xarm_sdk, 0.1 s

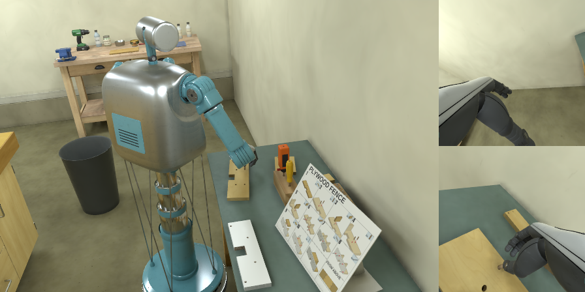R 325 -239 49, 0 2 -100, 71 -70 -1, 16, tips 12 33 123, 24 64 125, 6 63 125. L 442 219 293, 0 0 -100, -100 0 0, 96, tips 15 12 123, 21 -106 124, 4 -106 125. Base. Camera -1029 -1204 1055, 67 57 -47, 61 -79 -8
right.set_servo_cartesian([325.4, -238.9, 49.5, -179.5, -0.7, 45.5])
right.set_gripper_position(140)
right.move_thumb(12.0, 32.7, 123.2)
right.move_index(24.0, 63.7, 125.5)
right.move_middle(6.4, 63.3, 125.5)
left.set_servo_cartesian([441.6, 219.0, 293.3, -179.9, -0.1, -90.0])
left.set_gripper_position(850)
left.move_thumb(15.2, 12.0, 123.1)
left.move_index(21.2, -105.7, 124.2)
left.move_middle(4.1, -106.2, 125.3)
base.move(0.0, 0.0, 0.0)

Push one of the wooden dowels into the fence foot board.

right.set_servo_cartesian([323.7, -241.9, 46.5, -180.1, -0.1, 45.4])
right.set_gripper_position(190)
right.move_thumb(20.3, 26.9, 126.2)
right.move_index(24.3, 63.7, 125.6)
right.move_middle(6.4, 63.4, 125.5)
left.set_servo_cartesian([443.6, 218.0, 293.2, -180.0, 0.0, -90.0])
base.move(-0.2, -0.1, 0.0)
